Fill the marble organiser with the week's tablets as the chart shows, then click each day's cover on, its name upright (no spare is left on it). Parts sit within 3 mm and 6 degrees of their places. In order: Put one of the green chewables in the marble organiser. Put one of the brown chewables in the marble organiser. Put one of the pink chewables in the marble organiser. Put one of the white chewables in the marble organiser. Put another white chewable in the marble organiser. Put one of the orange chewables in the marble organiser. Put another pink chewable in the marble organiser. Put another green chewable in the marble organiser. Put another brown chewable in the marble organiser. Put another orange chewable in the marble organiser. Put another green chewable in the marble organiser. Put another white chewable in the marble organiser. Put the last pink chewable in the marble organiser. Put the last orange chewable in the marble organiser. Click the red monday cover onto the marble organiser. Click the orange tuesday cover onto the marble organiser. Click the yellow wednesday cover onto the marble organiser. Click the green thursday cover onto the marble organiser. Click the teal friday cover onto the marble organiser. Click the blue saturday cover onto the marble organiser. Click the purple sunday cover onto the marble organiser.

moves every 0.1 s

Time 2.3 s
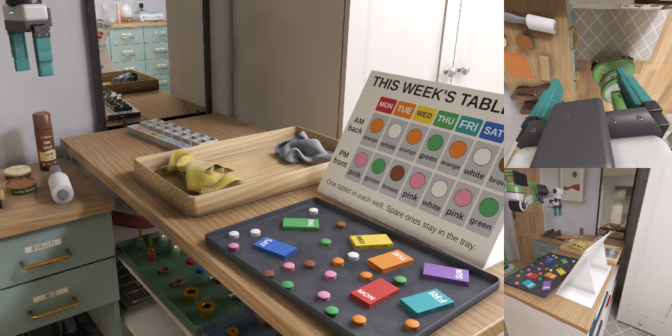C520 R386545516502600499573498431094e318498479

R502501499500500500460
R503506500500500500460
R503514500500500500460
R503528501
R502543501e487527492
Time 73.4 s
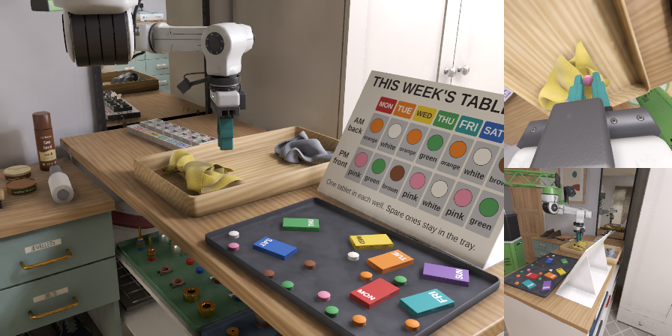C520 R480590535500600499523499403017e413536578

R473502559e437496482
R473502559e443498480
R473502559e452500479
R473502559e461501480
R473502559
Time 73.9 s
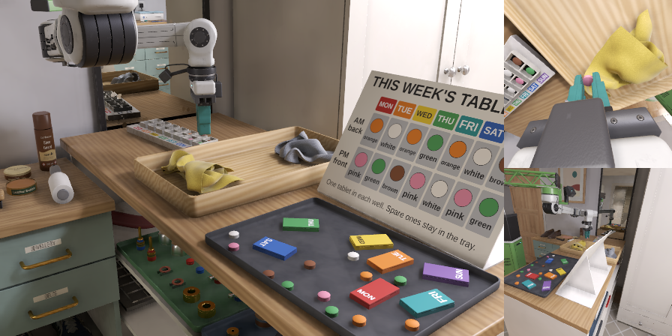C520 R466590566500600499523499403017e385536568

R473502559
R473501559e481497488
R473502559e487499491
R473502559
R474501559
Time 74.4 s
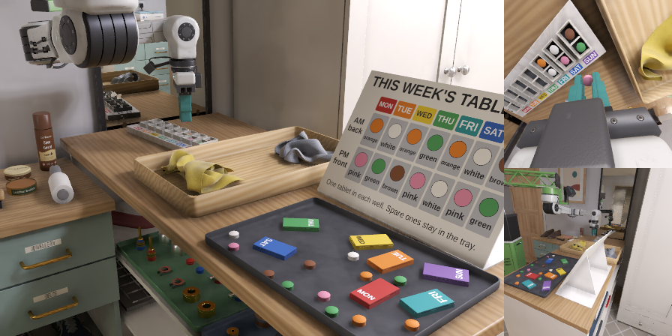C520 R452590593500600499523499403017e377537562

R474503559
R476509556
R479516550e507498505
R484524538e506501504
R490528527e505511501
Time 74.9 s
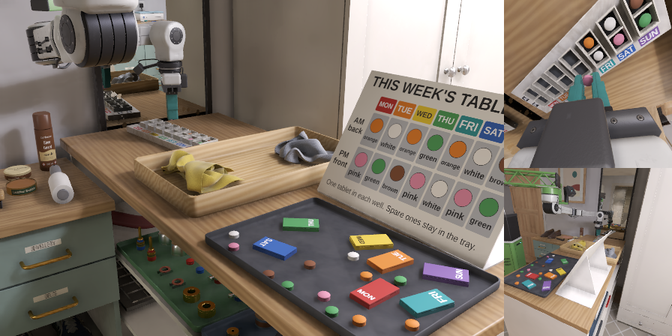C520 R438597621500600499523499403017e380537564

R496527514e503515499
R501521506
R502513502
hold
R501502500
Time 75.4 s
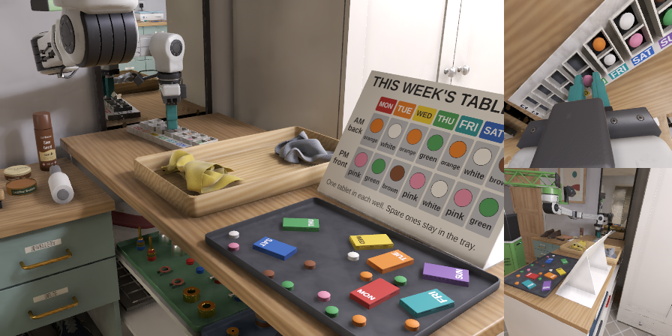C520 R438603623500600500523500403017e382543564

hold
hold
R501506501
R501510501500500500513
R501509501
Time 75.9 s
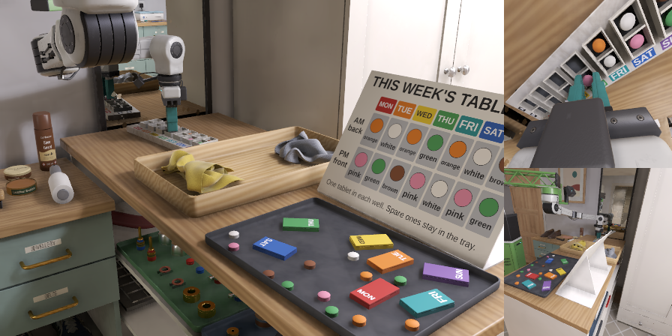C520 R438606623500600500523500403017e382544564

hold
hold
hold
hold
hold
hold
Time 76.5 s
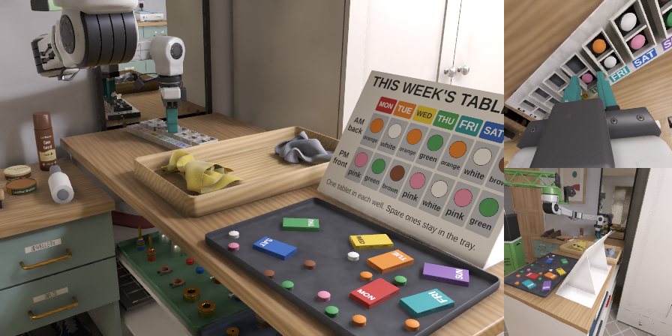C520 R438606623500600500523500403030e382544564

R501491501
R502479499
R505469493
R511467484e492480499
R519475470499499500500e492484498
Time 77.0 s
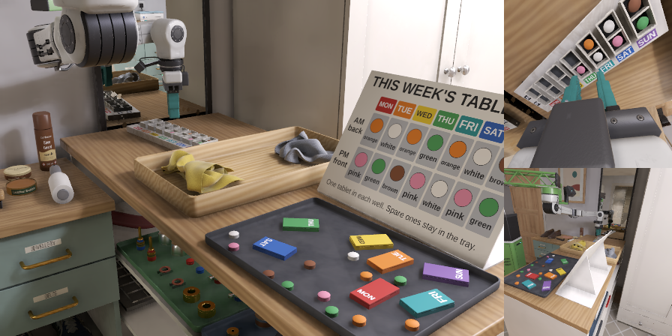C520 R441592618500600500524500403030e380539564

R526487459e493492497
R531497451500498500500e497499498
R534501447500498500500e501502500
R535503445499498500500e506504503
R535503445499498500500e511504506
